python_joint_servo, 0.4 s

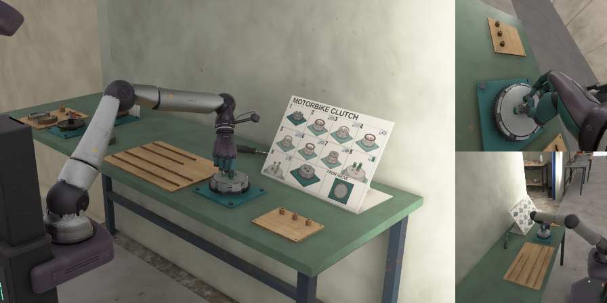R joints -17 48 -43 64 -3 94 113, 560 -143 63, 0 0 -100, -68 -73 0, 0, tips 17 36 106, 19 56 108, 7 45 62, -10 43 55, -22 42 51. Torso joints 541. Base. Camera -635 -1314 787, 66 66 -36, 70 -71 0
arm.servo_j([-0.298, 0.830, -0.752, 1.115, -0.057, 1.639, 1.981])
arm.gripper.move(0.000)
arm.move_thumb(0.017, 0.036, 0.106)
arm.move_index(0.019, 0.056, 0.108)
arm.move_middle(0.007, 0.045, 0.062)
arm.move_ring(-0.010, 0.043, 0.055)
arm.move_little(-0.022, 0.042, 0.051)
torso.move(0.541)
base.move(0.000, 0.000, 0.000)

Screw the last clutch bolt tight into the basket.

arm.servo_j([-0.297, 0.834, -0.750, 1.113, -0.053, 1.638, 1.983])
arm.gripper.move(0.004)
arm.move_thumb(0.017, 0.033, 0.106)
arm.move_index(0.019, 0.059, 0.108)
arm.move_middle(0.007, 0.044, 0.063)
arm.move_ring(-0.010, 0.043, 0.056)
